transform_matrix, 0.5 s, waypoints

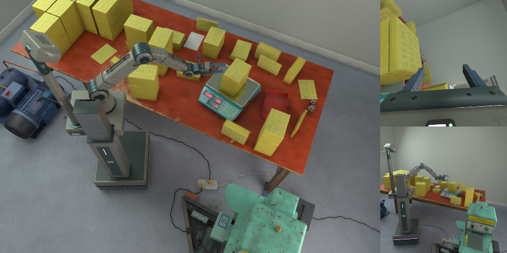R 235 -773 388, 8 -100 -4, -23 -6 97, 83. Base. Camera -993 -492 1940, 46 -4 -89, -2 -100 3
matrix: 0.970 -0.230 0.081 0.235 0.070 -0.057 -0.996 -0.773 0.233 0.972 -0.039 0.388; gripper: 0.083
base: 0.000 0.000 0.000

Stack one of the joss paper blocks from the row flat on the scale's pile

matrix: 0.722 -0.653 -0.230 0.150 -0.305 -0.002 -0.952 -0.783 0.621 0.757 -0.201 0.334
